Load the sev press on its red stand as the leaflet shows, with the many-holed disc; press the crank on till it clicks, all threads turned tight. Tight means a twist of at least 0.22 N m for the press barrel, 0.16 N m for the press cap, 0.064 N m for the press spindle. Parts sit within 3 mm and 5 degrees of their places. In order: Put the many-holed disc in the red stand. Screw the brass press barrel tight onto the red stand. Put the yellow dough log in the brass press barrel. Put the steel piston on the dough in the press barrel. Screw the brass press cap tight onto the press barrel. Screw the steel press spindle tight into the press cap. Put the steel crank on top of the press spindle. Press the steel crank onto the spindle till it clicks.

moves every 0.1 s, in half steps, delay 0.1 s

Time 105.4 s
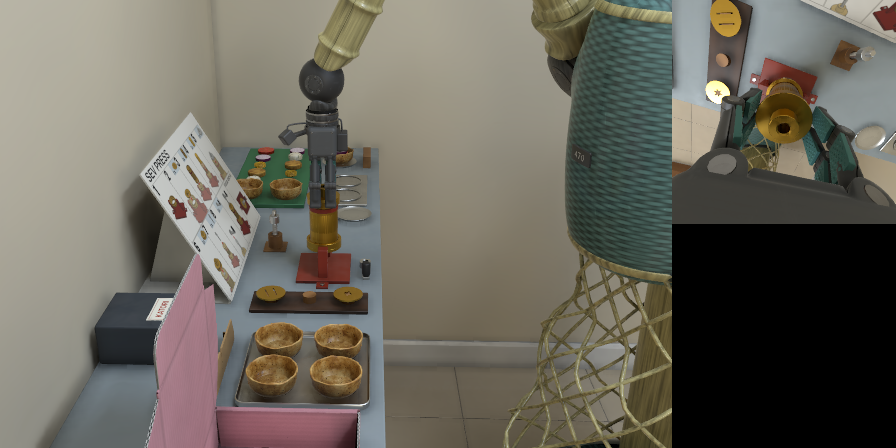C524 R493641610500600499506501600066e554481593

R501498499500504500500
R501498499500502500504
hold
hold
R501498499500502500511
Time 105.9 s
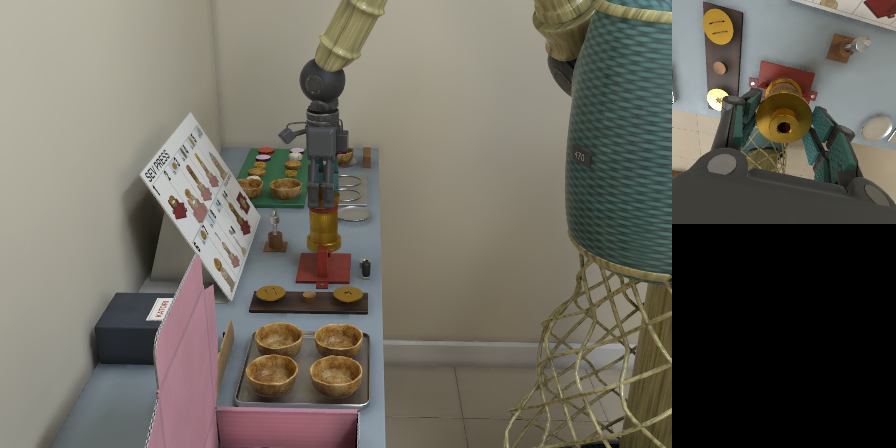C524 R493641610500600500512500599065e555481590

hold
hold
hold
R500496500500494500500
R500486500500484500500e505486520
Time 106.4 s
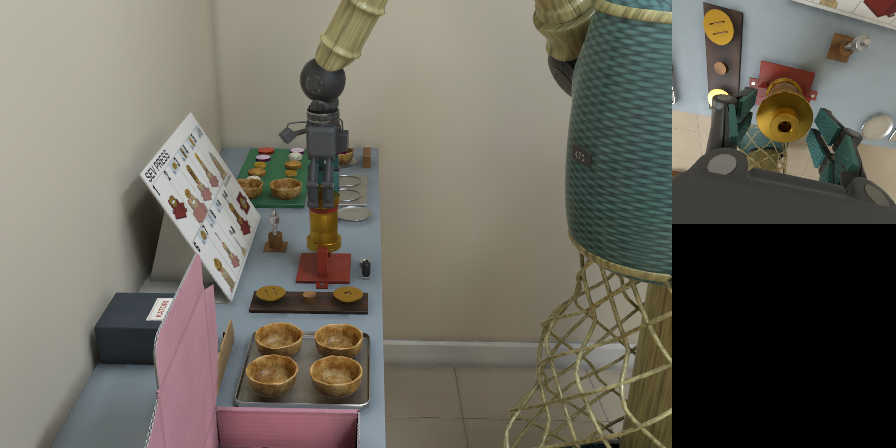C524 R493641610500600500512500599076e555481590

R500470500500464500500e514474533
R501450501500442500500
R493440510500420500500
R475438523500402500500
R459452541500392497500e492474614
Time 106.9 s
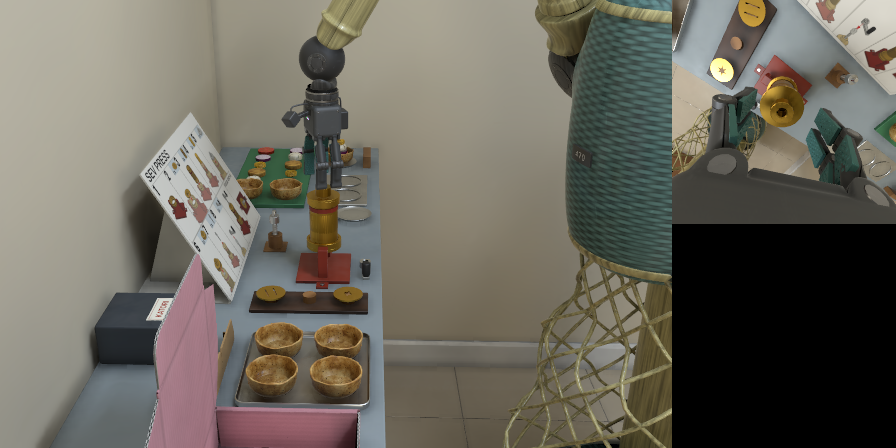C524 R492629611499600500461500592076e560474600

R444474555501388499500e470490629
R439494560501388499500e455508633
R439510557500390500500
R442524555500388500500
R446538553500388500500
